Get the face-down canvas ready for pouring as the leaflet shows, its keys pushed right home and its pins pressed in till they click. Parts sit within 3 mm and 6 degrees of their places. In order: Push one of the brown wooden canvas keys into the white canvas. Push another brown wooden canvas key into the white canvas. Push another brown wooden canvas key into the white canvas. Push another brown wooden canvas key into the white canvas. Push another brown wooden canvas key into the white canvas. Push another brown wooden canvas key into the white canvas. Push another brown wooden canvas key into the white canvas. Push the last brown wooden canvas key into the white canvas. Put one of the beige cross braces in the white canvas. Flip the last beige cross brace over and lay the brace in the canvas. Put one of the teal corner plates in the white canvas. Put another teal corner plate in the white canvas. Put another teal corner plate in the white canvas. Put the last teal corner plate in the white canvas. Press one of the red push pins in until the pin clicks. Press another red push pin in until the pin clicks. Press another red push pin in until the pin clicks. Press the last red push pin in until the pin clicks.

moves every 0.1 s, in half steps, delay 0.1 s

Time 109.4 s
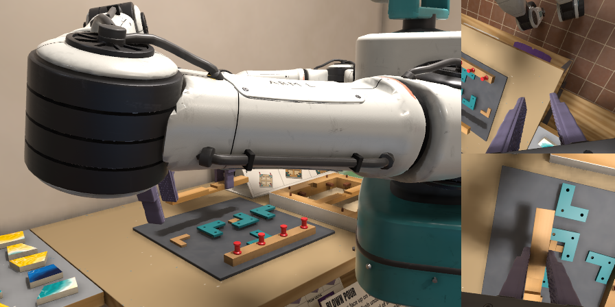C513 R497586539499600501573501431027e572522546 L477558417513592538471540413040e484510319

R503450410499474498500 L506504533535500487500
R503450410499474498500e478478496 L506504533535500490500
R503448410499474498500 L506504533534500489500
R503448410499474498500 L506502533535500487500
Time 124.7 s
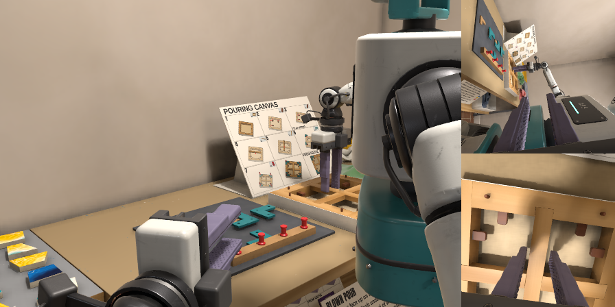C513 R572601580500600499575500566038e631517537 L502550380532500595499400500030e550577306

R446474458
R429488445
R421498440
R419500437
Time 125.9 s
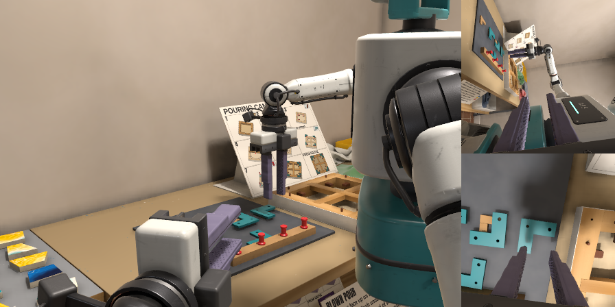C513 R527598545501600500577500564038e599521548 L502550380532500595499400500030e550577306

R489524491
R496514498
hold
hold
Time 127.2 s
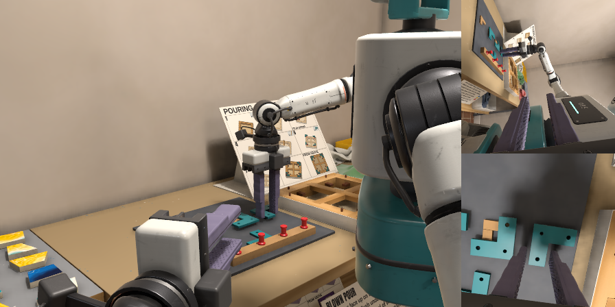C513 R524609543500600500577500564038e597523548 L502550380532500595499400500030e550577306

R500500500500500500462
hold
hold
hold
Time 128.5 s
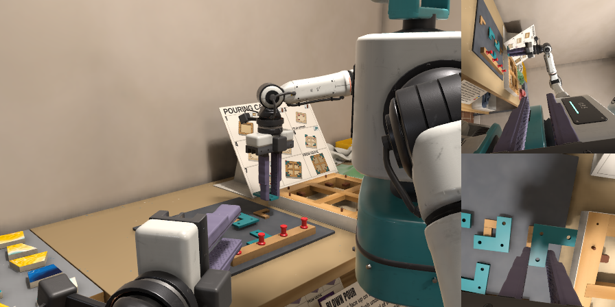C513 R529597550500600500576500565027e603520547 L502550380532500595499400500030e550577306

R554498577
R551506572
R540512560502498499500
R525516539
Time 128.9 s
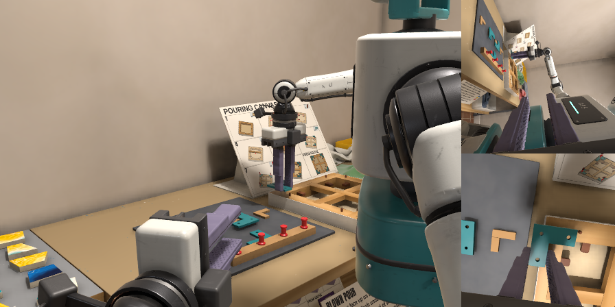C513 R539598565500600500576500566027e611519545 L502550380532500595499400500030e550577306

R514516520
R505510507
R501504502501500502500
hold
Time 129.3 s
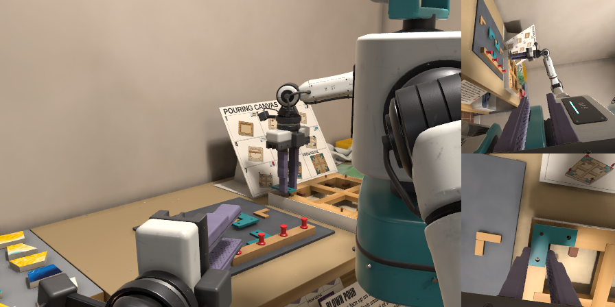C513 R541600567500600501575500566027e612518545 L502550380532500595499400500030e550577306

hold
R499502498
R500506500497500500500
R500508500
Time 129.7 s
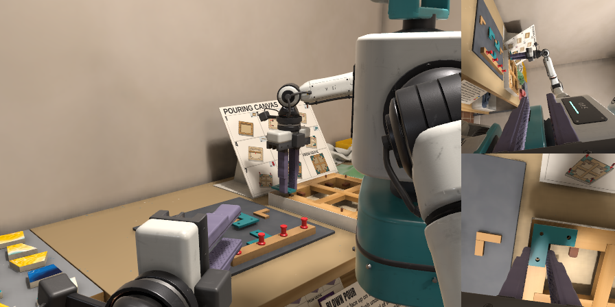C513 R541601567500600500575500566027e612519545 L502550380532500595499400500030e550577306

R500508500
R500510500
R500510500
R500506500
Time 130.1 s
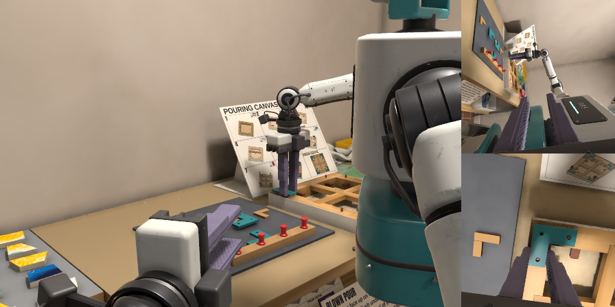C513 R541603567500600500575500566027e611519545 L502550380532500595499400500030e550577306

R500504500
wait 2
R500500500500500500514
R500500500500500500511
hold
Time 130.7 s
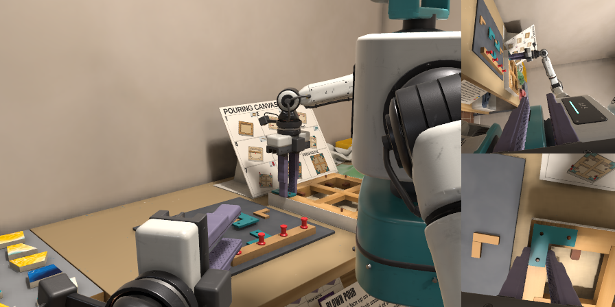C513 R541603567500600500575500566027e611519545 L502550380532500595499400500030e550577306

hold
R500498500
R500490500
R498482497
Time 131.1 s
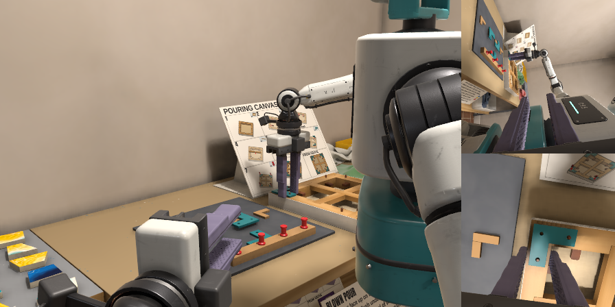C513 R541603567500600500575500566038e611519545 L502550380532500595499400500030e550577306

R490472483500502500500
R482468464
R472476439499502498500
R461490417499504498500
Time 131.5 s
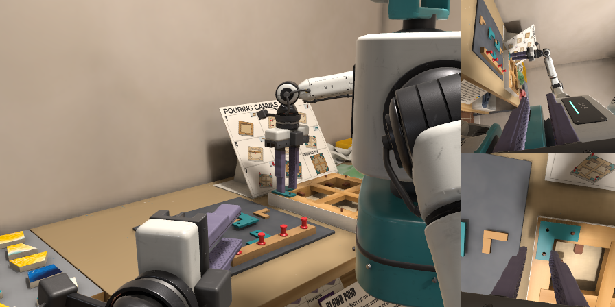C513 R538597562500600500576500565038e610519546 L502550380532500595499400500030e550577306

R456498406500506500500
R455500402
R455500402497504500500
R454500400497504500500
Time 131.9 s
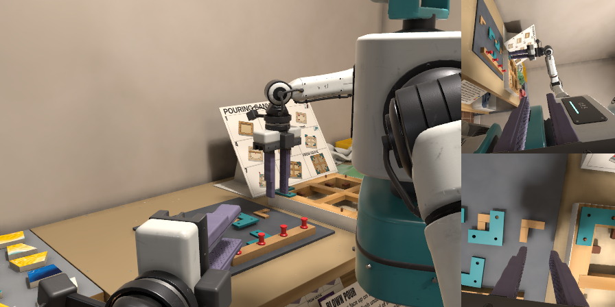C513 R529596541500600500578500562038e602521547 L502550380532500595499400500030e550577306

R455502402500504500500
R456504406500504500500e433508506
R464516425497504500500e440508501
R474528445
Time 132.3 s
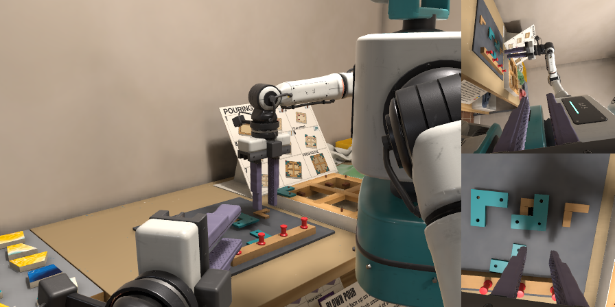C513 R519597521500600500580500560038e587523548 L502550380532500595499400500030e550578306

R486532470498502501500
R495528489
R500516497
hold
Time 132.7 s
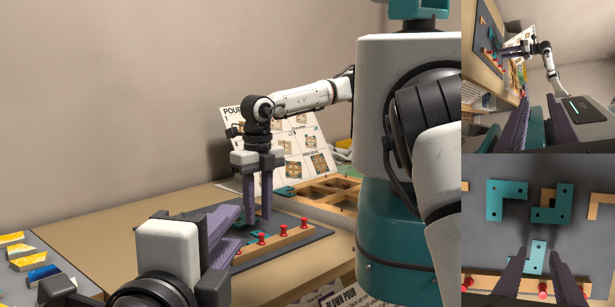C513 R517603515500600500581500559038e584526548 L502550380532500595499400500030e550577306

hold
hold
R500508500
R500518503
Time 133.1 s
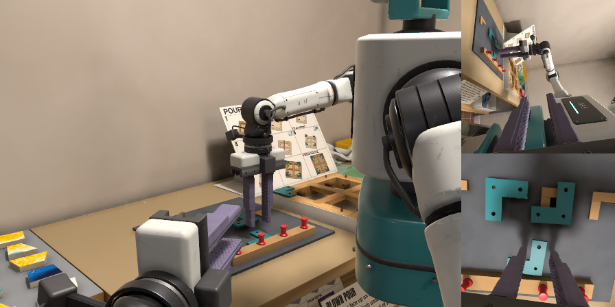C513 R517604515500600499581501559038e584526548 L502550380532500595499400500030e550578306

R500528503502500499500
R500530500
R500524500
R501516502
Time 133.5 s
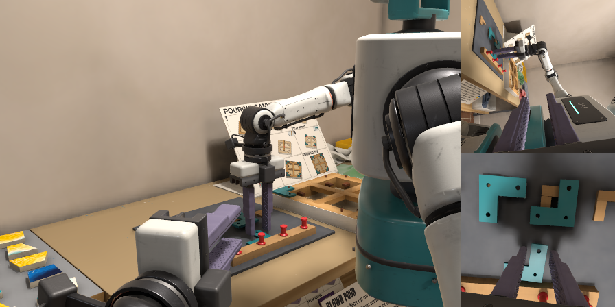C513 R517610515500600500581500559038e583528548 L502550380532500595499400500030e550578306

R500508500
hold
hold
R500500500500500500462
hold
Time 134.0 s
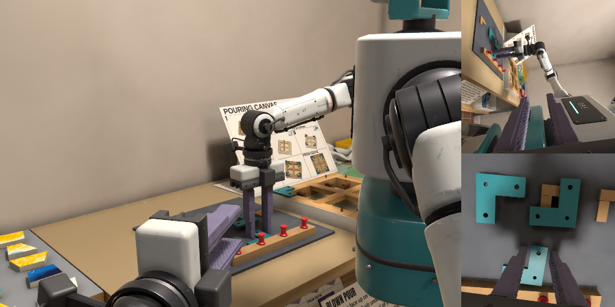C513 R517611515500600500581500559038e583528547 L502550380532500595499400500030e550578306

hold
hold
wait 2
R500488500
R500472500
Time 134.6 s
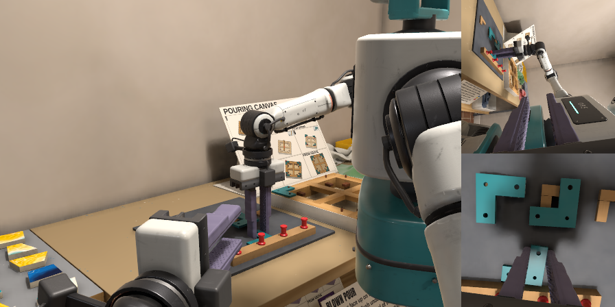C513 R517610515500600500581500559027e583528548 L502550380532500595499400500030e550578306

R500448500
R504432502
R516434508
R533448519
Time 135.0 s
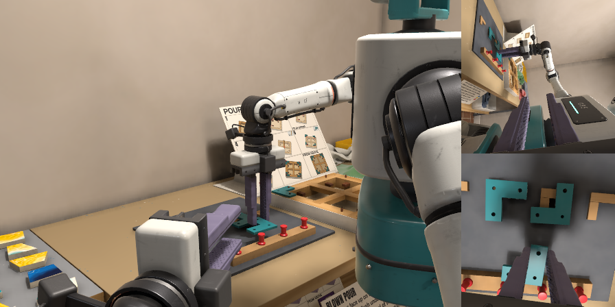C513 R518599515500600500581500559027e586524548 L502550380532500595499400500030e550578306

R556468531499498498500
R574486543
R585498548500498500500
R586500549500498500500
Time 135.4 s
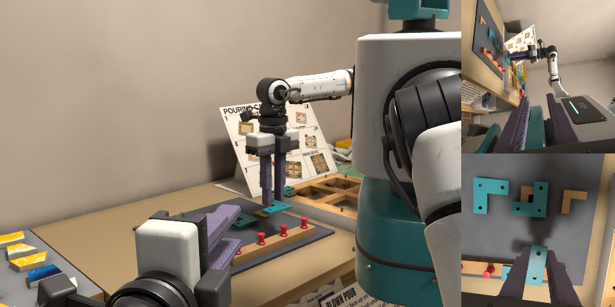C513 R531593523500600500580500560027e605520547 L502550380532500595499400500030e550578306

R589500550
R587500551499498498500
R589500550e592480457
R589500550502498499500e587482451
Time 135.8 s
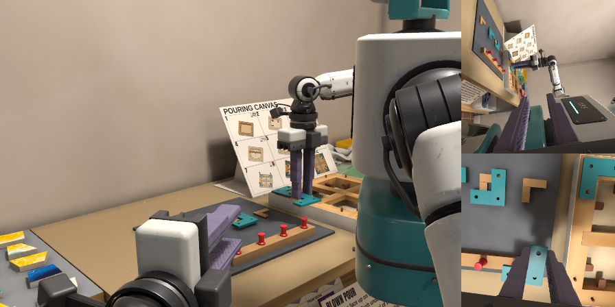C513 R550593534500600499579500561027e627514539 L502550380532500595499400500030e550577306

R587500551502498499500e576482449
R589502550500498497500e566482448
R587500551500498500500e564488445
R587500551500498500500
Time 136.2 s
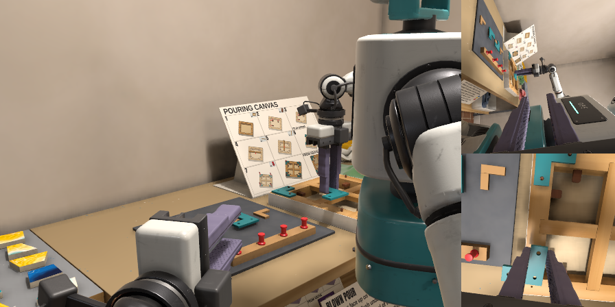C513 R569593545500600500578500562027e643511527 L502550380532500595499400500030e550577306

R589500550502498499500
R589500550500498497500
R587500551500498500500
R587500551500496500500e525500466
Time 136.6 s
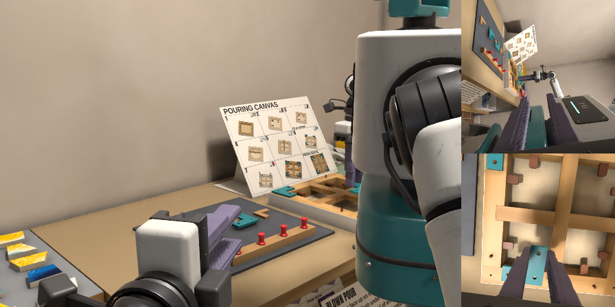C513 R588593556500600499577500563027e651508517 L502550380532500595499400500030e550577306

R589500550e523500467
R589500550502498499500e518502473
R586500549e512502482
R582504547502498499500e506504491
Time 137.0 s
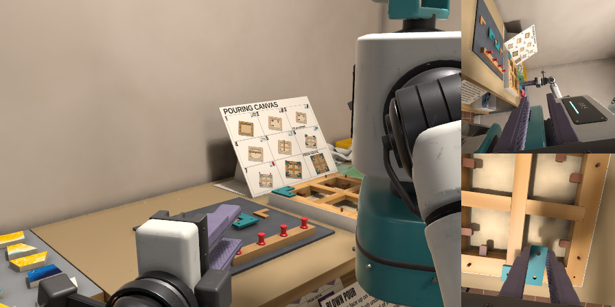C513 R608593568499600499576501565027e655509511 L502550380532500595499400500030e550577306

R569516539e502508499
R550528529e500510503
R526530516e497510507
R509526506e500510503
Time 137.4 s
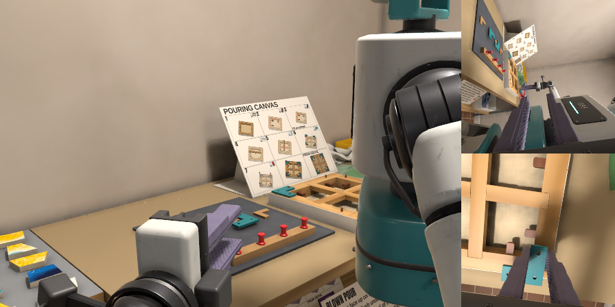C513 R621597575500600500576500565027e655511512 L502550380532500595499400500030e550577306

R501514502
hold
hold
R500504500499498498500
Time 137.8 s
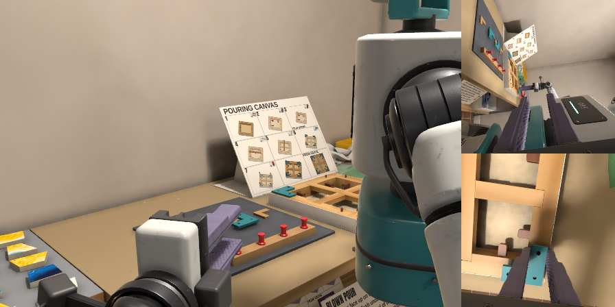C513 R621600576500600500576500565027e655512512 L502550380532500595499400500030e550577306

R500508500
R500510500
R500510500
R500508500
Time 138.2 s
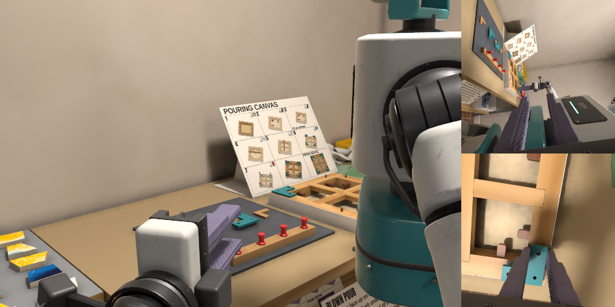C513 R621602576501600500575500566027e655512513 L502550380532500595499400500030e550577306

R500508500
R500508500
hold
R500502500
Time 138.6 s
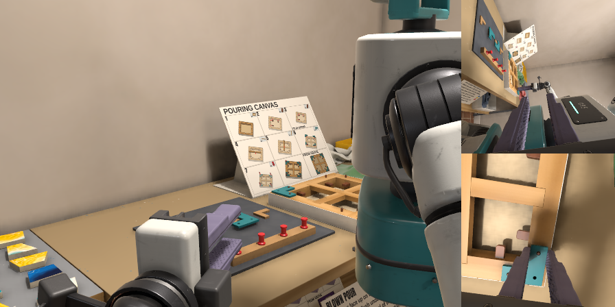C513 R621603576501600500575500566027e655512513 L502550380532500595499400500030e550577306

hold
hold
R500500500500500500514
R500500500500500500511
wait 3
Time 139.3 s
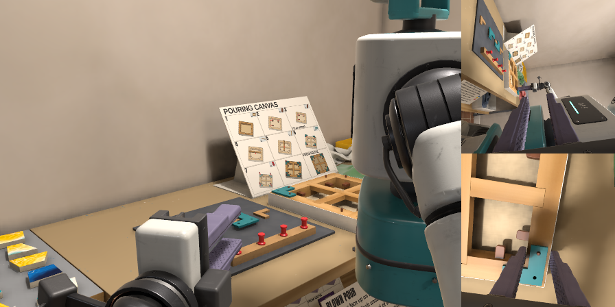C513 R621603576501600500575500566041e655512513 L502550380532500595499400500030e550577306

hold
R500494500
R499486498
R489476495500496500500
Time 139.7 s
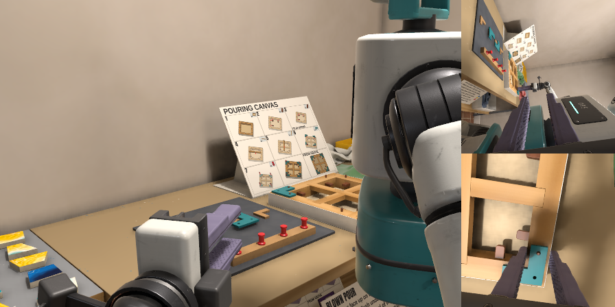C513 R621602576501600500575500566038e655512512 L502550380532500595499400500030e550577306

R473468490500488500500
R449472480500480500500
R425484470500472500500e494498509
R410496463500464500500e485504523
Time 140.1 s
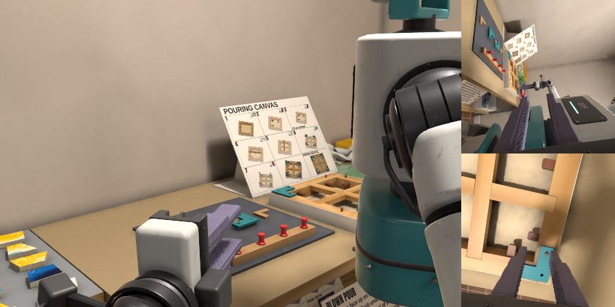C513 R613596572501600500567499574038e654510513 L502550380532500595499400500030e550578306

R405500462500462500500e481502528
R406500461499464498500e475502534
R405500459498464501500e470506538
R405500462498462501500e464506543
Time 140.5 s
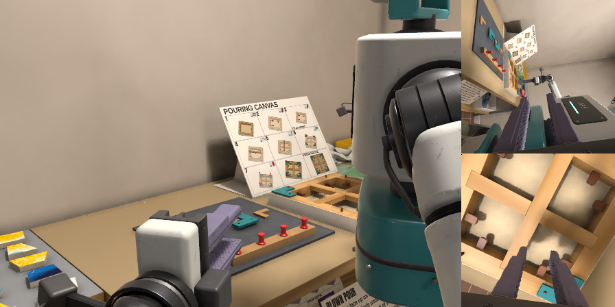C513 R593596564502600501544499590038e649511520 L502550380532500595499400500030e550578306

R405500462498462501500e456508548
R404500460498464501500e450512550
R405500462500464500500e444514552
R406502461500464500500e438516551
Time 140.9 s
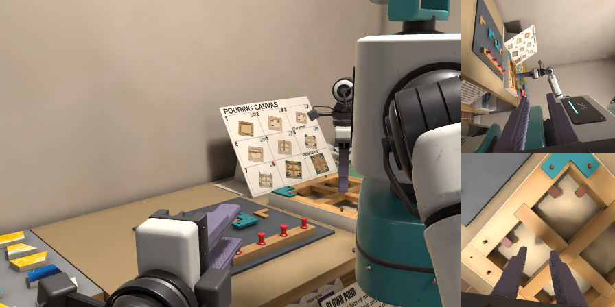C513 R572596555501600500517500598038e638513531 L502550380532500595499400500030e550578306

R404500460498464501500e434514549
R404500460498462501500
R405500462500462500500
R405500462500464500500
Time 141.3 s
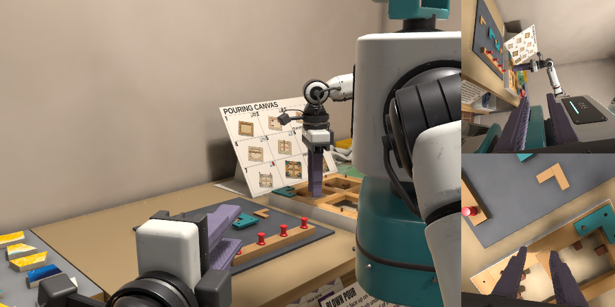C513 R551596546502600500489500599038e621516542 L502550380532500595499400500030e550577306

R404500460498464501500
R405500462498462501500
R406500461500462503500
R406500461501464502500
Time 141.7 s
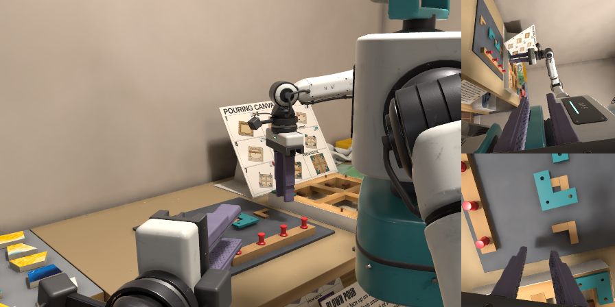C513 R530596538502600500461501592038e601521548 L502550380532500595499400500030e550577306

R405500462500464500500e400510507
R413506466498466501500
R429518472500472503500
R455526481501482502500
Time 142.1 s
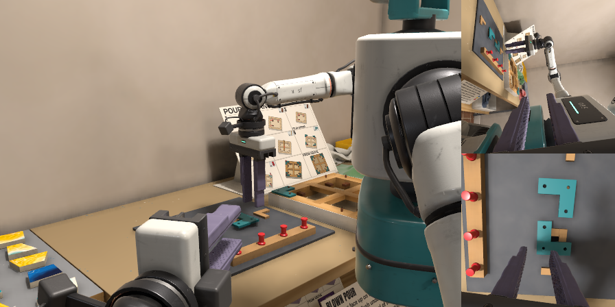C513 R511597530501600500439501579038e581523548 L502550380532500595499400500030e550578306

R479528491501492502500
R493520497
hold
R500502500500500500500
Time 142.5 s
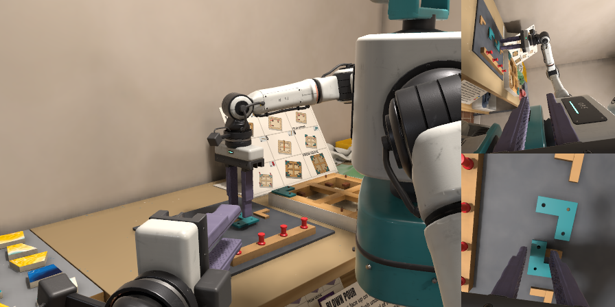C513 R506602528501600501434500575038e578525547 L502550380532500595499400500030e550577306

hold
hold
R500506500
R500516500502500499500
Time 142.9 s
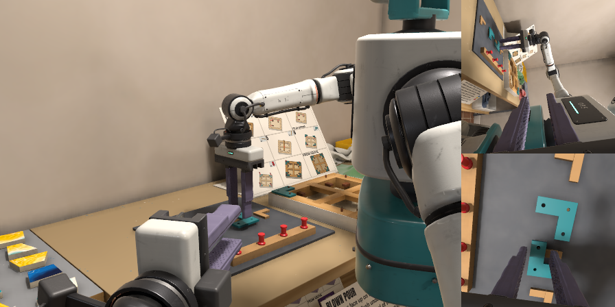C513 R506602528501600501434500575038e577525547 L502550380532500595499400500030e550577306

R499524498502500496500
R499528498502500496500
R499524498
R500514500502500499500
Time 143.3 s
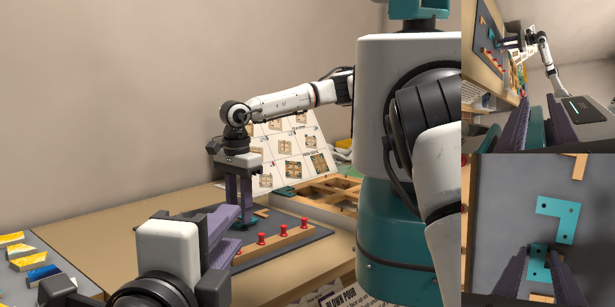C513 R506608527503600502434501575038e575527546 L502550380532500595499400500030e550578306

R500506500
hold
hold
R500500500500500500462
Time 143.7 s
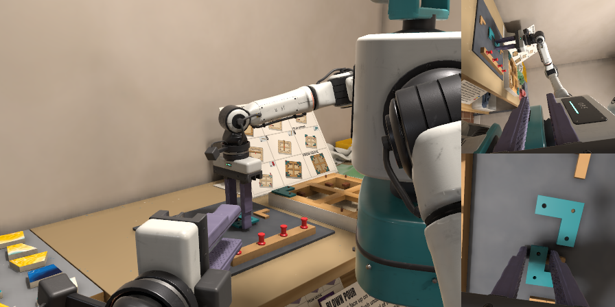C513 R506609527504600503434501575038e574527546 L502550380532500595499400500030e550578306

hold
hold
hold
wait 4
R500486500
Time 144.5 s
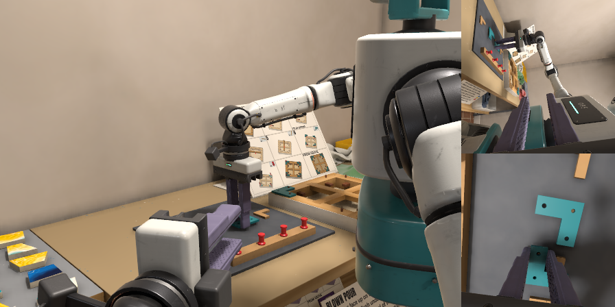C513 R506609527504600503434501575027e574527546 L502550380532500595499400500030e550578306

R500470500
R504452499500504500500
R510442500500508500500
R524454503500516500500
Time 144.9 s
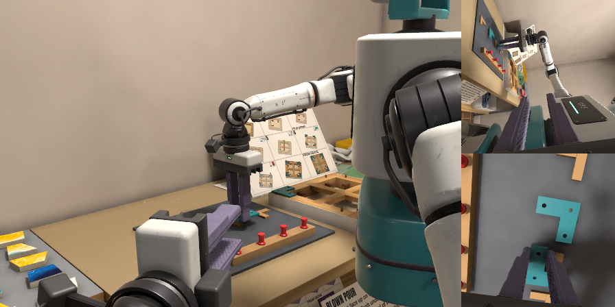C513 R507601527503600503436500577027e577524547 L502550380532500595499400500030e550578306

R540474504500526500500
R549488504500534500500
R554496504500536500500
R556502502500538500500
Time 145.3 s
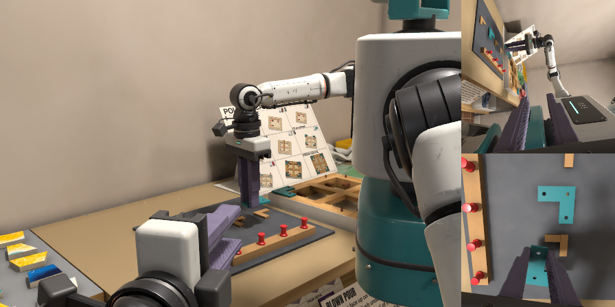C513 R515596528503600502453500588027e587523548 L502550380532500595499400500030e550578306

R556502502500538500500
R556500502500538500500
R556500502500538500500
R556500502500538500500
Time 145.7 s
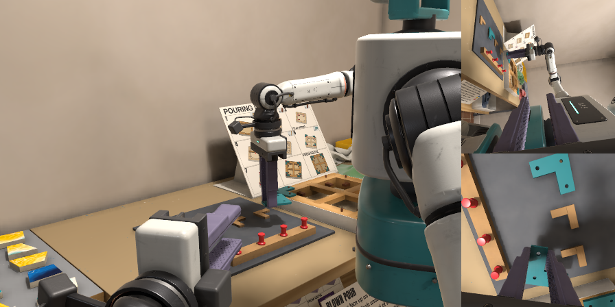C513 R528596529503600502480499598027e599521548 L502550380532500595499400500030e550578306

R556500502500536500500
R555500505500536500500
R555500505500538500500
R556500502500538500500
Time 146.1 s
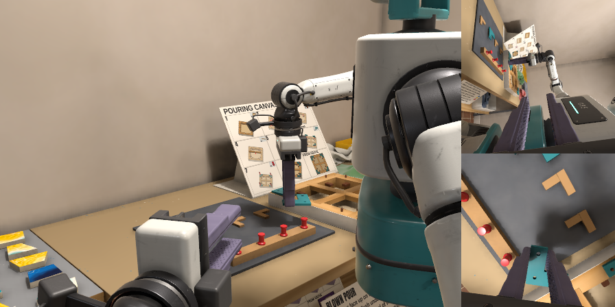C513 R540596530503600501509499600027e612518545 L502550380532500595499400500030e550578306

R556500502500538500500
R554500504501538502500
R557500504500538500500e564490472
R556500502500538500500
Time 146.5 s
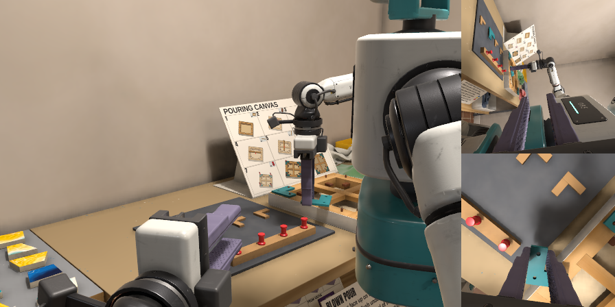C513 R552596531502600501537498593027e626515540 L502550380532500595499400500030e550577306

R554500504500536500500
R556500502500536500500
R554502504500536503500
R549508504501534502500
